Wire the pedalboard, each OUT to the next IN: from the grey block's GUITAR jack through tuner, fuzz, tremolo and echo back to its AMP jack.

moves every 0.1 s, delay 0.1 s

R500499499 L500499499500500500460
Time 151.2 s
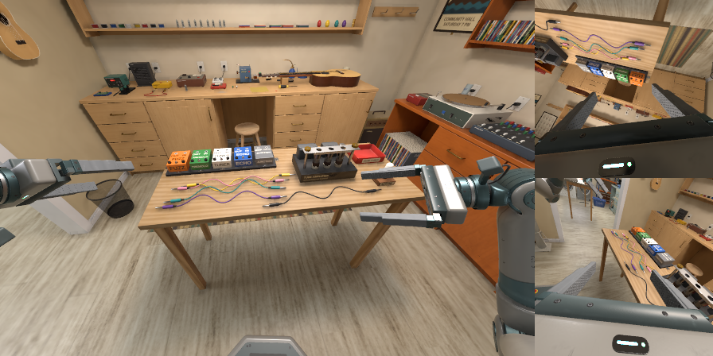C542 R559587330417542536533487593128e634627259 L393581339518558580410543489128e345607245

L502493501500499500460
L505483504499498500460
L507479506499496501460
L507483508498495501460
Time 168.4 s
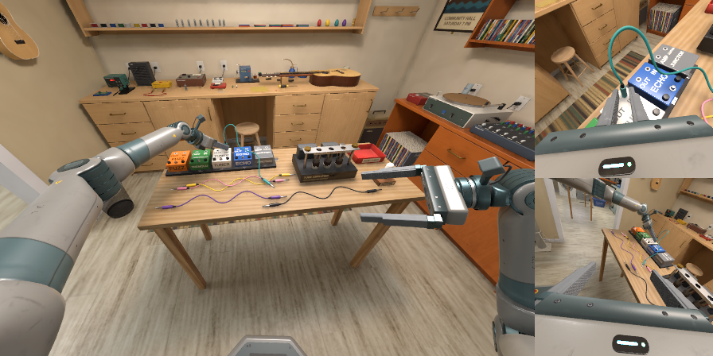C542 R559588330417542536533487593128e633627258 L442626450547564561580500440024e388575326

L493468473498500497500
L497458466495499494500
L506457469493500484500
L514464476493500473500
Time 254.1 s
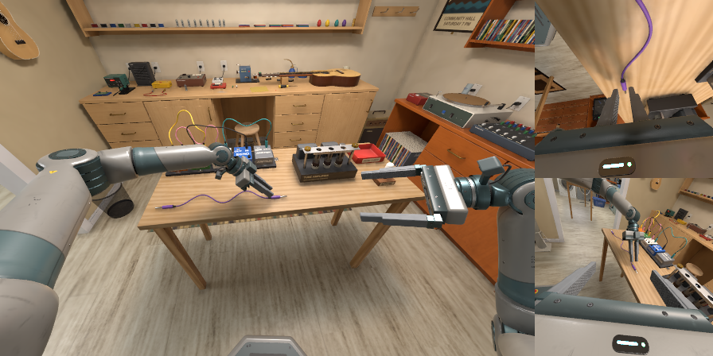C542 R559587330417542536533487593128e633627259 L503638378565576508488500599024e390569328

L509514500
L504508500
L502504499
hold
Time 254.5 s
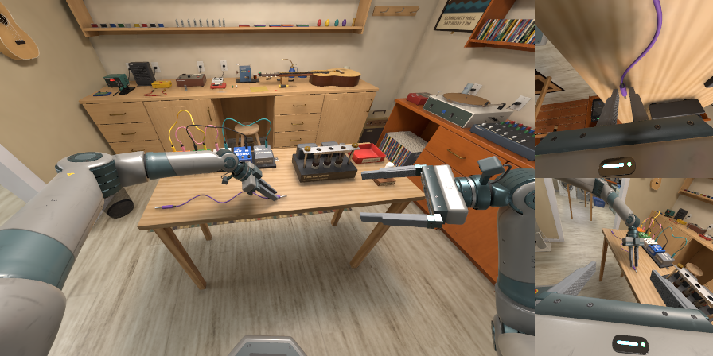C542 R559587330416542536533487593128e633627259 L506643378565576508488500599024e392572328

hold
L499499499500500500476
hold
hold
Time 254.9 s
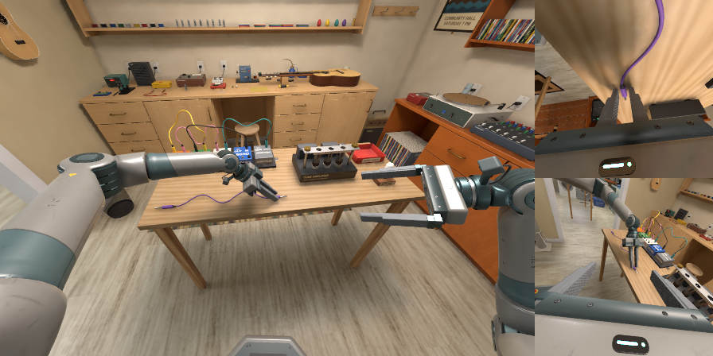C542 R559587330416542536533487593128e633627259 L506644378565576508488500599013e392572329

hold
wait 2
L499487500
L499475501502500500500
L498459506507502501500
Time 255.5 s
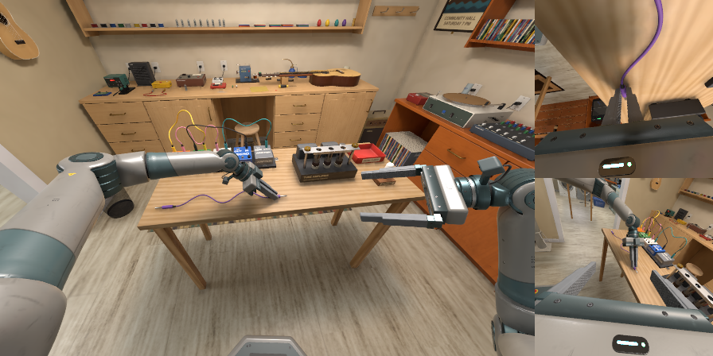C542 R559587330416542536533487593128e633627259 L506639379565576509488499599012e392570328

L496451511514505502500e493469500
L494450519522509504500e494466500
L492455524528512506500
L491463529532513509500
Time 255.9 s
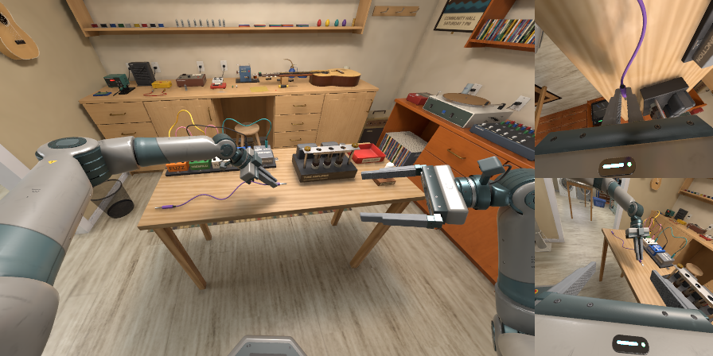C542 R559587330416542536533487593128e633627259 L505624384563575520497477597012e389559329

L490469533533513511500
L490474535533512514500
L489478537532512517500e510476504
L489481538531512520500
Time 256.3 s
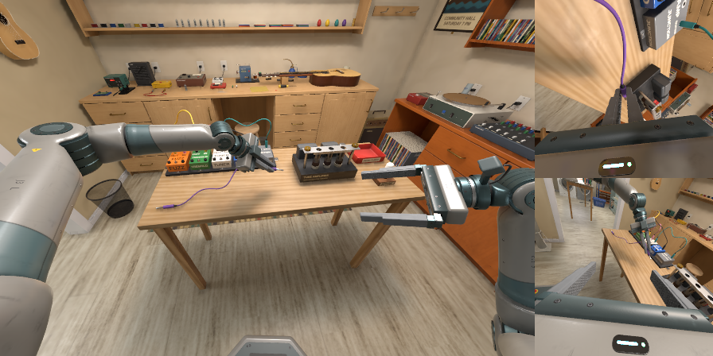C542 R559587330416542536533487593128e633627259 L501615396556573540518443580012e390551329

L488484540529511523500
L488487540527511525500
L487489541525510527500e527479509
L486490542523510529500
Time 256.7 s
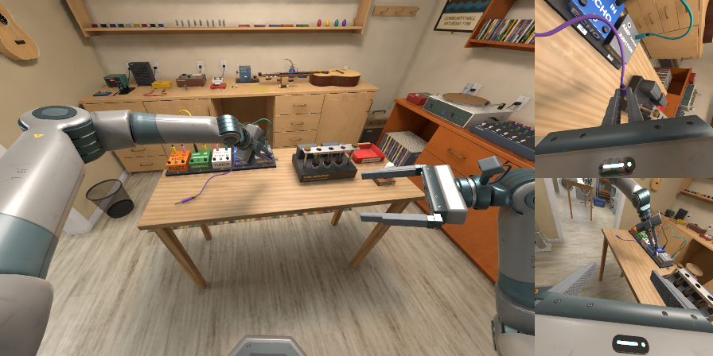C542 R559587330417542536533487593128e633627259 L497611412539571559550430551012e397544331

L486491542521510531500
L486493542518510532500
L487494542516510533500e544483510
L486495541513509535500e549483509
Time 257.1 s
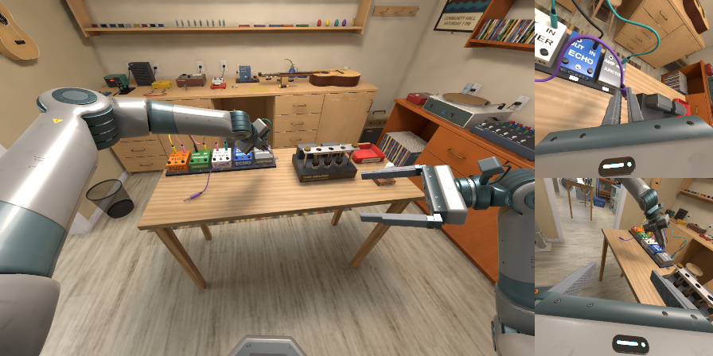C542 R559588330417542536533487593128e633627259 L492609426523569569576444532012e409537334

L486496542511509536500e554487509
L485498543507508536500e557494508
L485500544505507535500e560503508
L485504545503506530500e557516508
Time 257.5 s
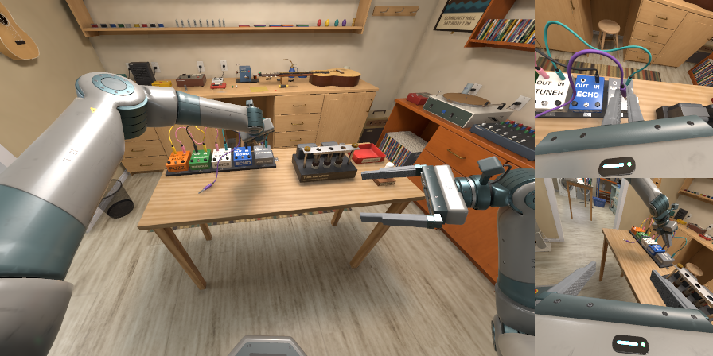C542 R559588330417542536533487593128e633627259 L488608441501567574596479518012e427534337

L487510544501505524500e550532507
L489516534500503514500e533540506
L492520522
L495518511501500502500
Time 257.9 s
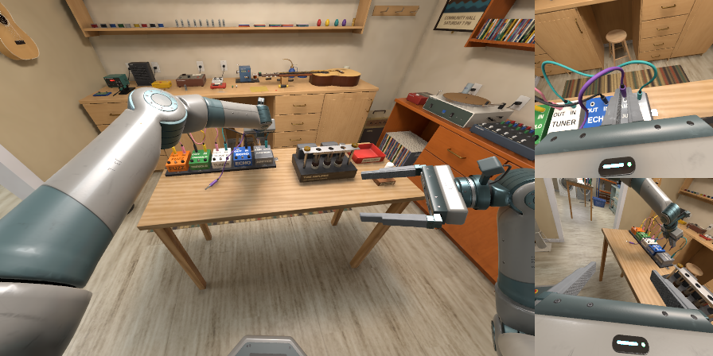C542 R559587330417542536533487593128e633627258 L483614454490566574599500514012e439543339

L498512504
L499506500
hold
hold
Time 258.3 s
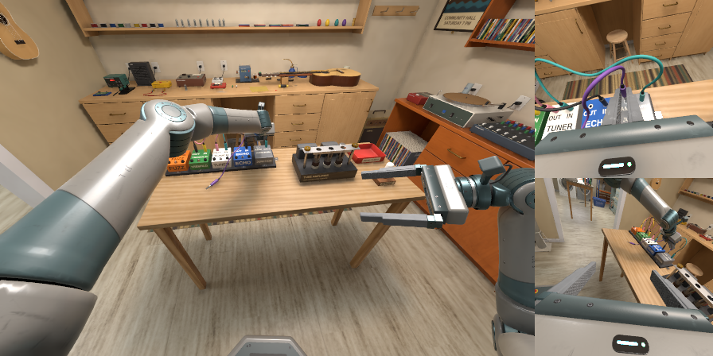C542 R559587330416542536533487593128e633627259 L484616456489565575599501514012e441547340

hold
hold
hold
L499501498
L499504498
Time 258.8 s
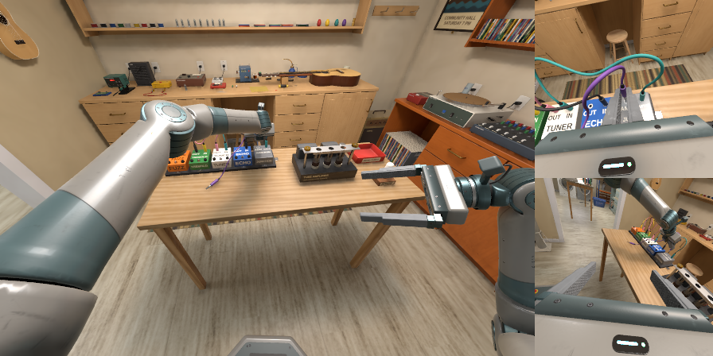C542 R559587330416542536533487593128e633627259 L483616455489565575599500514012e441547340

L498509498
L498512498
L499515498
L499517498
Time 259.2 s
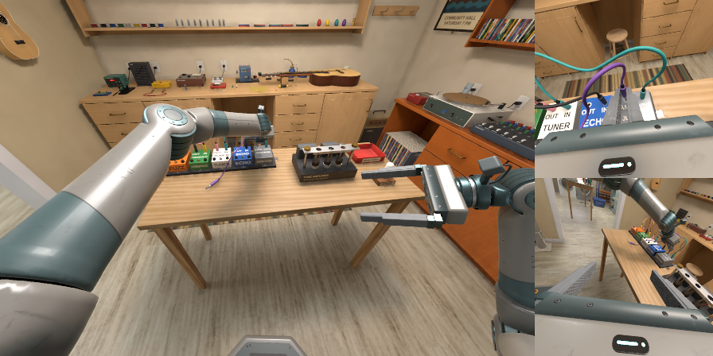C542 R559587330416542536533487593128e633627259 L483621455489565575599500514012e441550340

L499518498
L499518498
L499520499
L499520498
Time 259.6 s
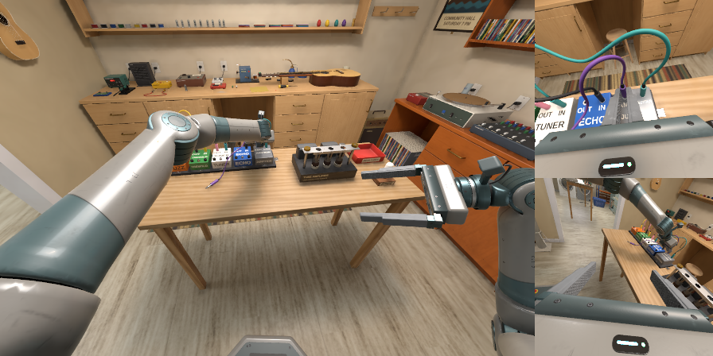C542 R559587330416542536533487593128e633627260 L483625456489564576599500514012e442553341

L498521498
L498519498
hold
L498511498
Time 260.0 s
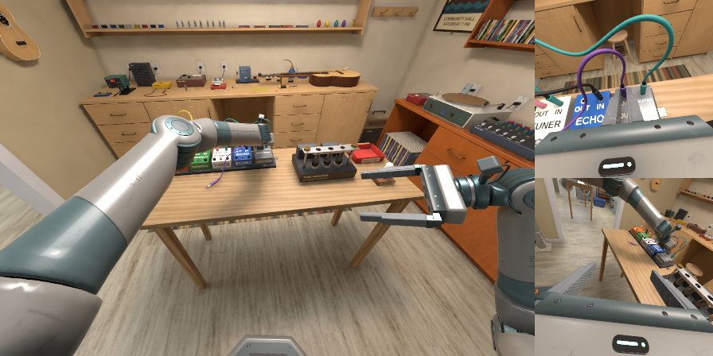C541 R559587331416542536533487593128e633627260 L483627457489563577599500514012e442555341

L498504498
Re499500501 L499497498e503495500
L499495498
hold
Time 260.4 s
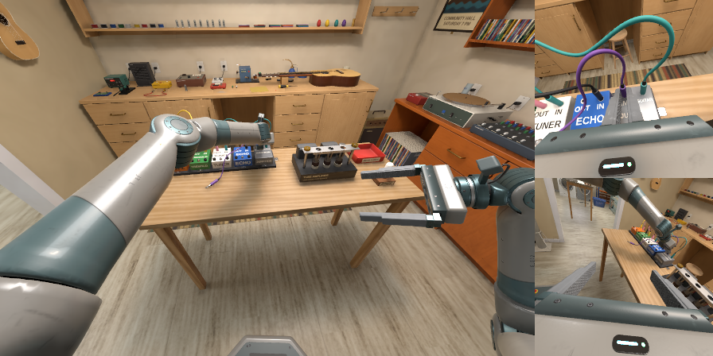C542 R559588330416542536533487593128e633627259 L483627455490565575599500514012e442554340

hold
hold
L499496499501500500512
L499496497
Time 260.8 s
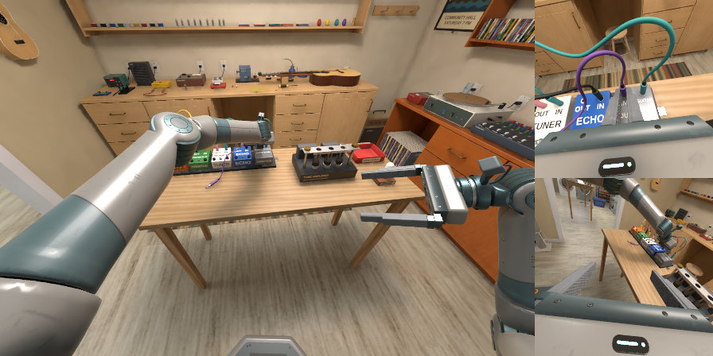C542 R559587330416542536533487593128e633627258 L483626455489566575599500514024e442553340

L500492490500500500500
L501486481
L502473469499500500500
L502463459497502501500e475457496
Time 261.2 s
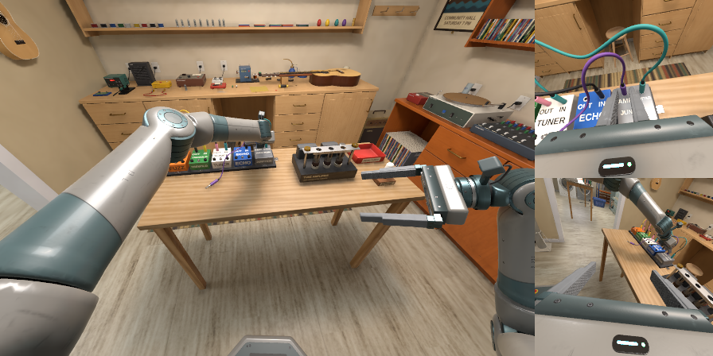C542 R559587330416542536533487593128e633627258 L484622450489566575599500514024e438548340

L501456452491506502500e472450493
L496454448484510504500e470449490
L485456449477513506500
L475461450473516507500
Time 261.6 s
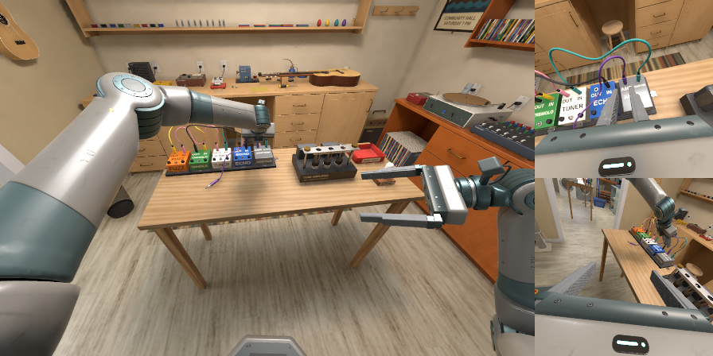C542 R559588330416542536533487593128e632627259 L483607434493575565600506504024e426530336

L462472453470518508500
L452483457469519507500
L445497461469519507500
L441508465469519507500e480512499
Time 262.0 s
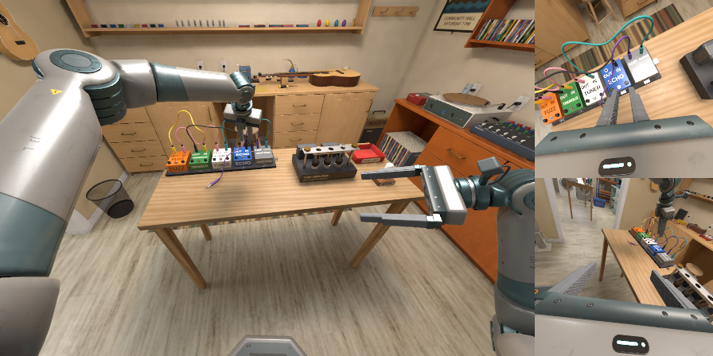C542 R559588330416542536533487593128e633627259 L469600420496593537597512480024e413525333

L441520468469519507500e492520504
L443529471469519508500
L448539474470518508500
L453545477471518508500
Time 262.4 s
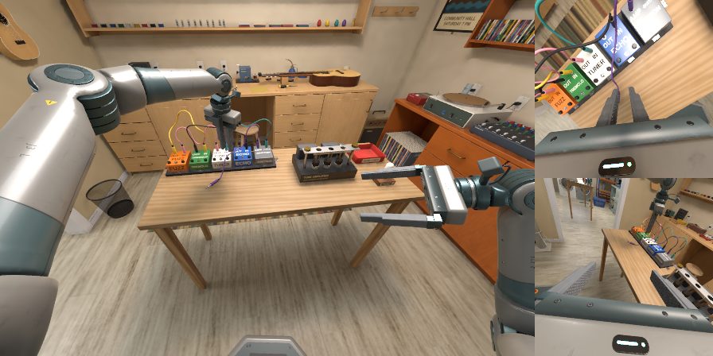C542 R559588330417542536533487593128e633627259 L449609410492600503589509454024e412532334

L461548480476514506500
L469546483483511505500
L478540487490506503500
L486532491495503502500
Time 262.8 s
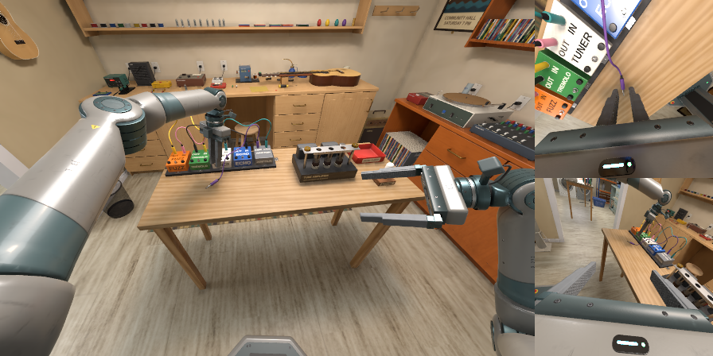C542 R559588330417542536533487593128e633627258 L438625404485597481581501441024e417546337

L492522494e506513502
L496513497e505507501
L498506498
hold
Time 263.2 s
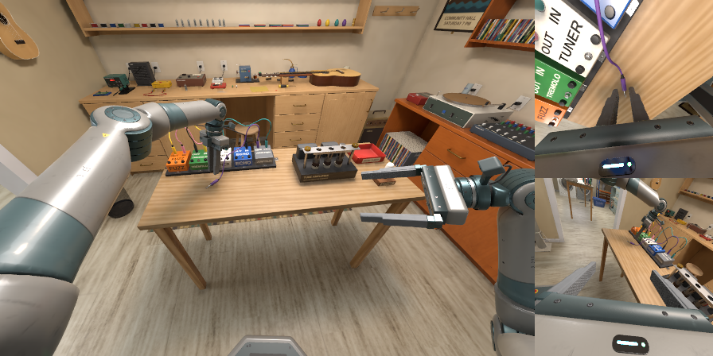C542 R559587330416542536533487593128e633627259 L436631403484597479580500440024e417549338

hold
hold
L497511495500501500500
L495522493
L494530491
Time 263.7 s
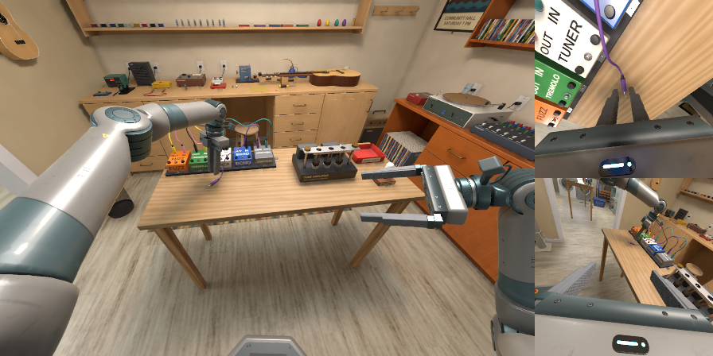C542 R559587330416542536533487593128e633627259 L436633402484597480580501440024e416551338

L494529493500501499500
L495524494
L497517496
L498509497
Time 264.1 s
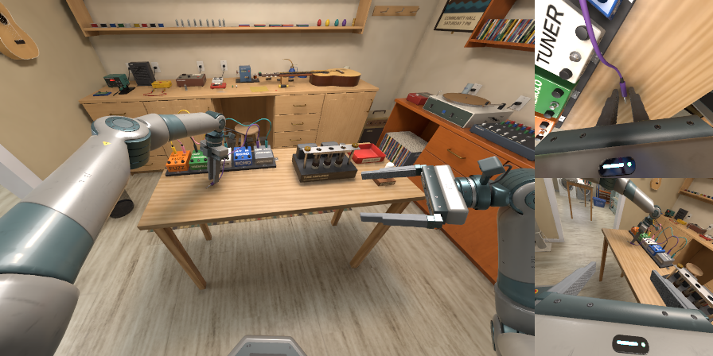C542 R559587330416542536533487593128e633627259 L434643400484597479579500439024e414555337

L499505498
L499501498
hold
L499499498500500500476
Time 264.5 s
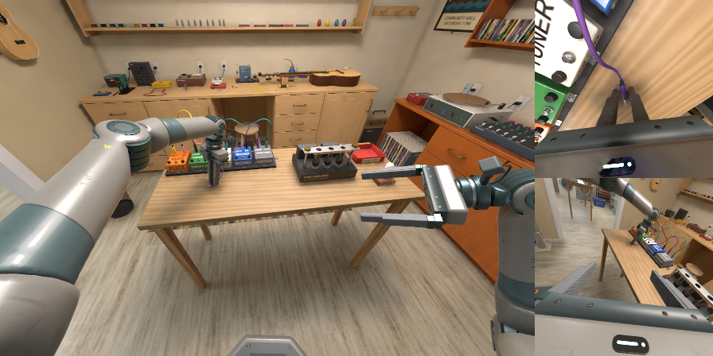C542 R559587330416542536533487593128e633627259 L434645400484597479579500439024e414556337

hold
L499499499
hold
hold
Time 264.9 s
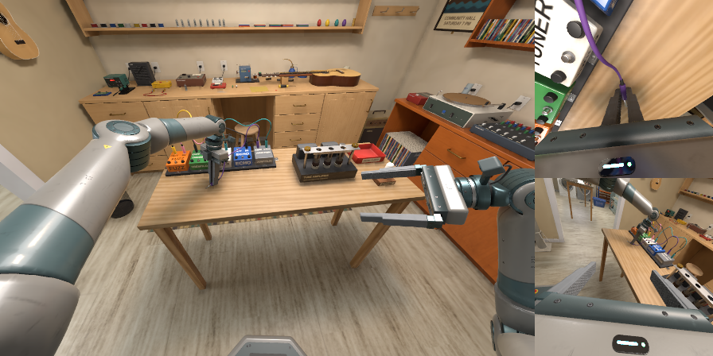C542 R559587330416542536533487593128e633627259 L434645400484597479579500439013e414556337

hold
L500487499
L500474499502499500500e497482499
L501457501508497498500
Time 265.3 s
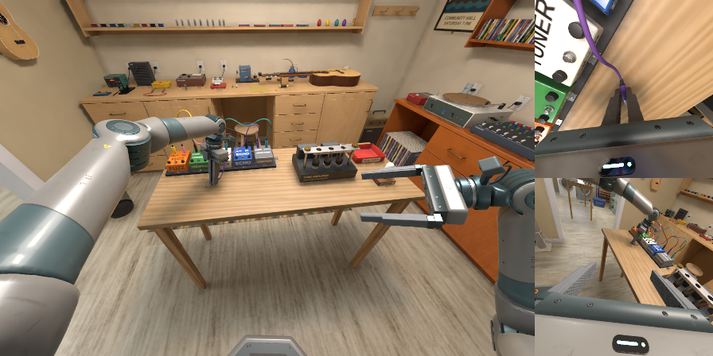C542 R559588330416542536533487593128e633627258 L434640400484597481580501440013e413554337

L502447503515494496500
L504443507524491493500
L506445511530488491500e444456472
L511450517534486489500e450461471
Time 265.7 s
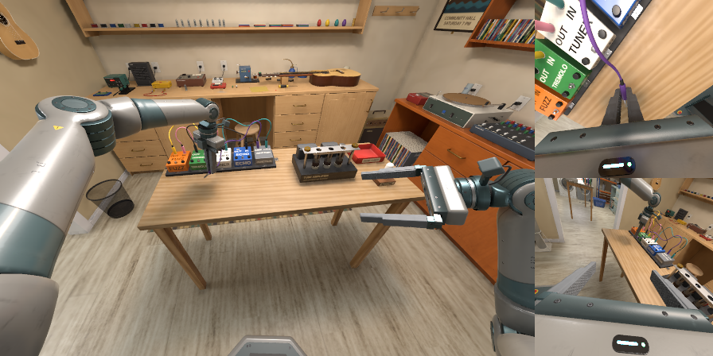C542 R559588330416542536533487593128e633627259 L436622404492599508586511451013e397538330

L516454524536486489500
L520460531536486489500
L523466537536486489500
L525473543537486489500
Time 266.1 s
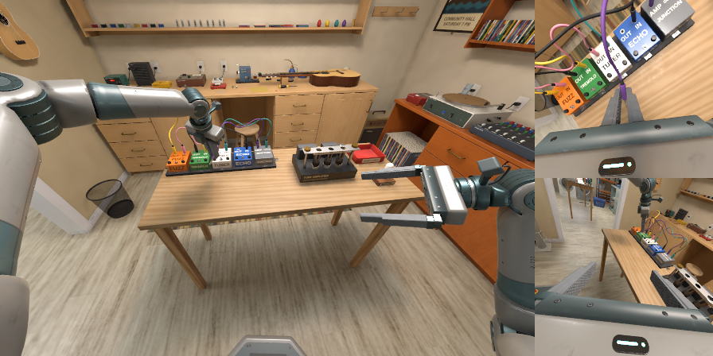C542 R559588330416542536533487593128e633628259 L441610413497590544594517470013e386529323

L526480546537486489500
L526487549537486489500
L525492551537486489500e522540520
L524499553537486489500e529554523
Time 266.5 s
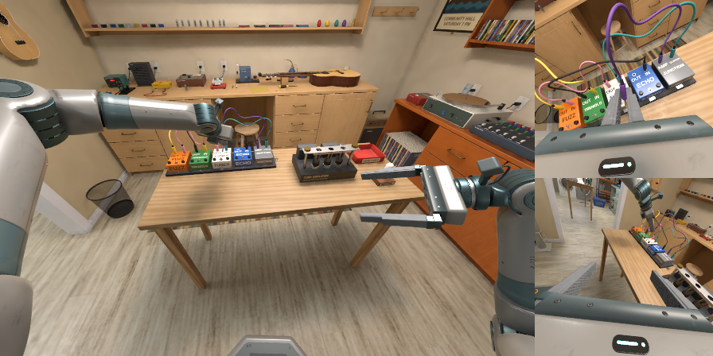C542 R559588330417542536533487593128e633627259 L450604430496564577599513494013e389536327

L521505553537486490500e537564524
Re500500501 L517514549531489491500e541566522
L512522542524491494500e542561517
L506527530515494496500e533549510
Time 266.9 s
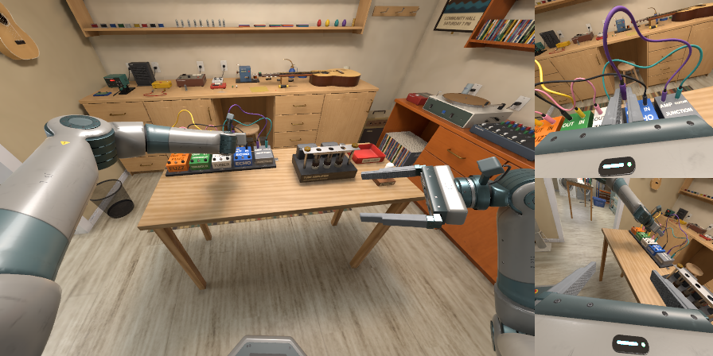C542 R559588330417542536533487593128e633627258 L456608448489532594599502511013e402556334

L502527518508497498500e524537506
L499522508e516523504
L498515503
hold
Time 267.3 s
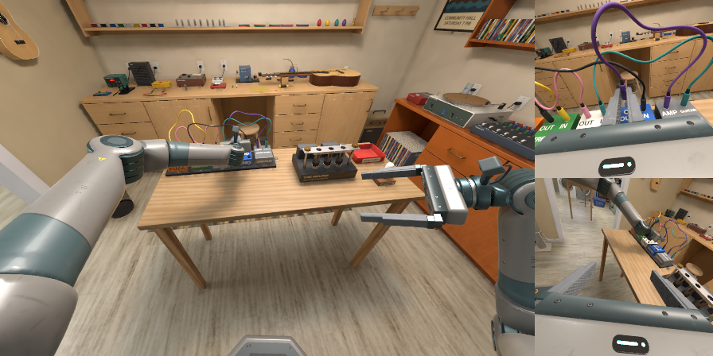C542 R559587330417542536533487593128e633627259 L457616453487526596599499513013e408565335

hold
hold
hold
L499500499501500501500
L499501499502500501500
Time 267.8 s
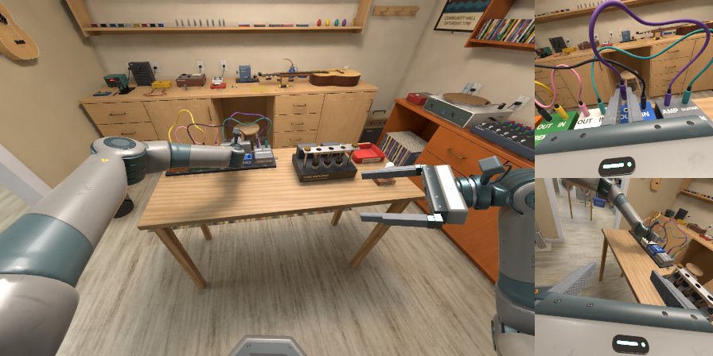C542 R559587330416542536533487593128e633627259 L457617453487526596599500513013e408566335

hold
hold
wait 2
L498501499
L497505498
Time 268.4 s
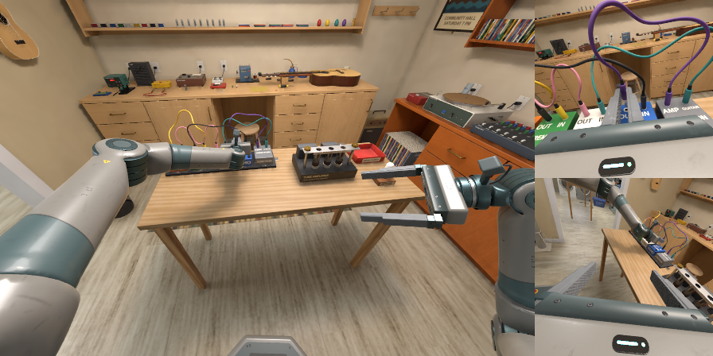C542 R559587330416542536533487593128e633627259 L457618453487524596599500513013e408567335

L497509498
L498512498
L499516499
L499518499
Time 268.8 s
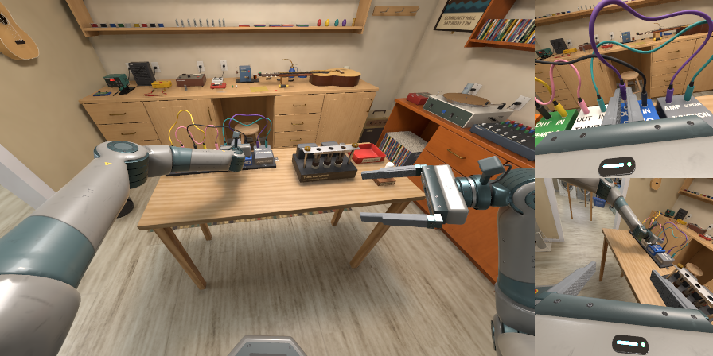C542 R559587330416542536533487593128e633627259 L457622453487524596599500513013e408570335

L499518499
L499520499e507512499
L499519499e508510500
L499522499e508510500
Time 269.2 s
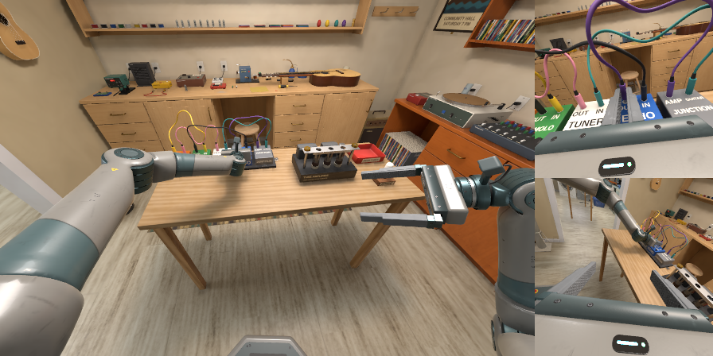C542 R559587330416542536533487593128e633627259 L457625454487522597599500513013e410573336

L499524499
L499524499
L499515499498500500500
L498513499
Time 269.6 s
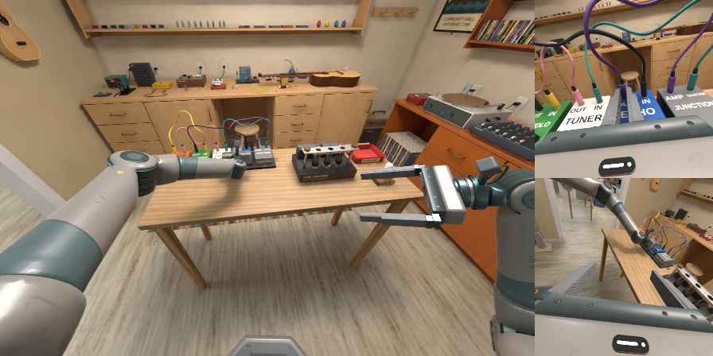C541 R559588331416542536533487593128e632628260 L457628454487521597599500514013e411576336

L498506499
L498498499
L499497499
hold
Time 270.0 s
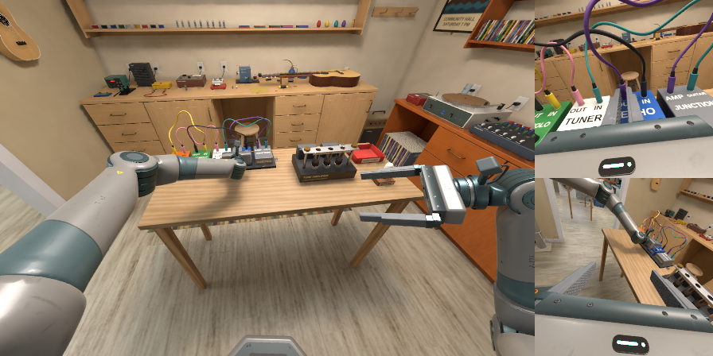C542 R559588330416542536533487593128e633627259 L457628453487523597599500513013e410574335

L499496498
hold
hold
L499497499500500500511
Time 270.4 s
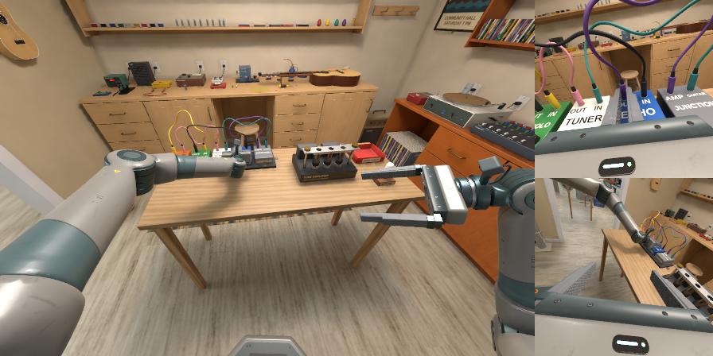C542 R559588330416542536533487593128e633627258 L457628453487524596599500513013e410574334

L499498498
L500497489
L502496478e490495498
L503490464e483490497
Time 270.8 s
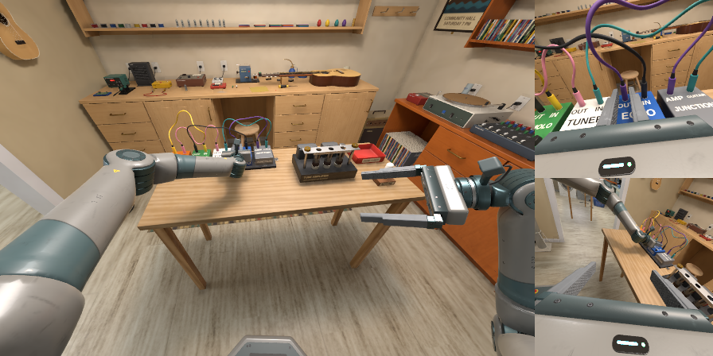C542 R559588330416542536533487593128e633627258 L457627450487523596599500513024e408573334

L504484453500500500536e479487496
L506478445e476486494
L506474442e477483494
L506471446e482483495
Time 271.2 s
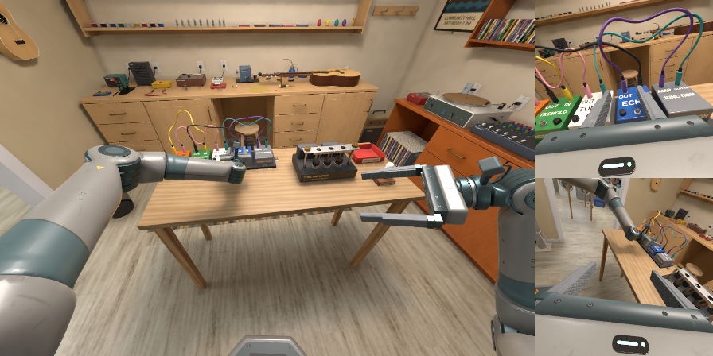C542 R559587330416542536533487593128e633627259 L459621435487524596599500513060e400568332

L505470453e486484496
L503473464e490486497
L502478474
L501484483
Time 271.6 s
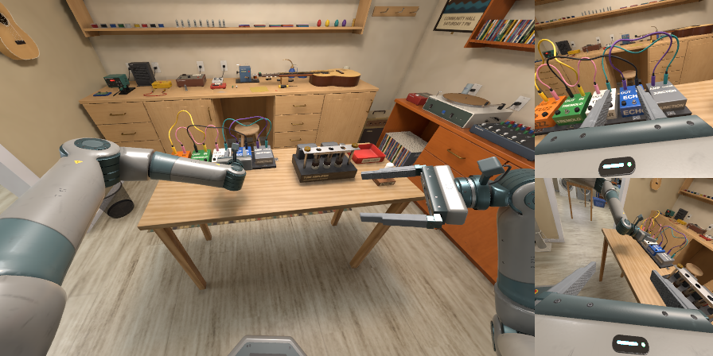C542 R559588330416542536533487593128e633627259 L461611419487524596599500513060e395562331

L500489490
L500494495
hold
hold
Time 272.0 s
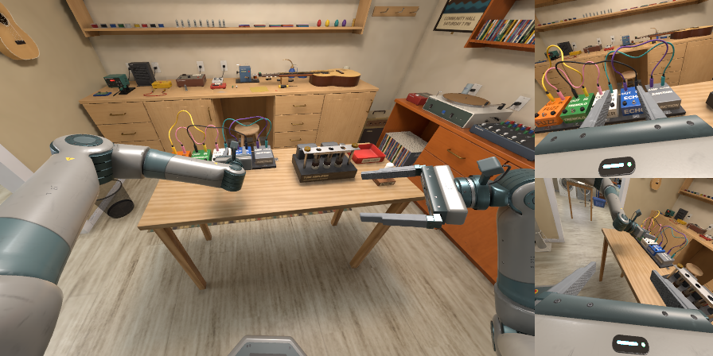C542 R559588330416542536533487593128e633627259 L462609417487524596599500513060e394561331

hold
hold
hold
hold
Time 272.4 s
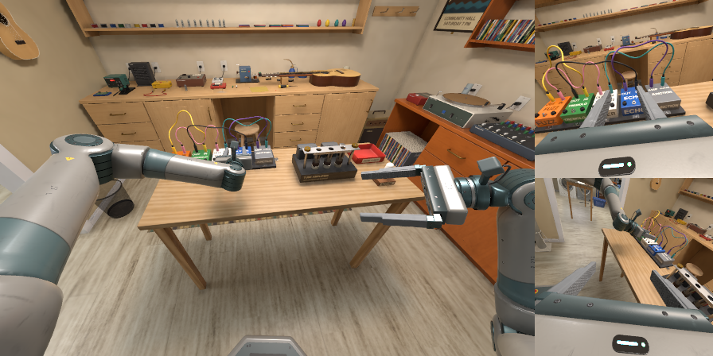C542 R559588330416542536533487593128e633627259 L462609417487524596599500513060e394561331

hold
hold
hold
hold
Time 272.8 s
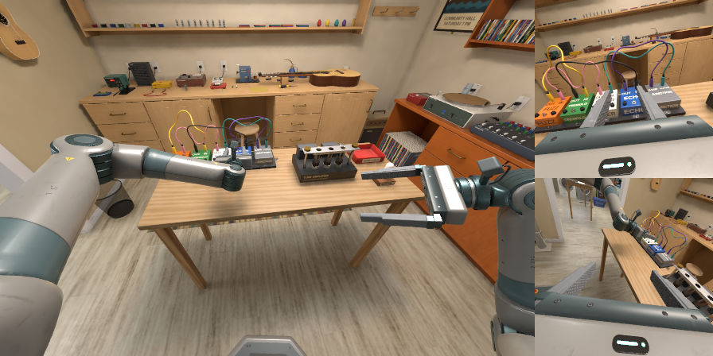C542 R559588330416542536533487593128e633627259 L462609417487524596599500513060e394561331

done
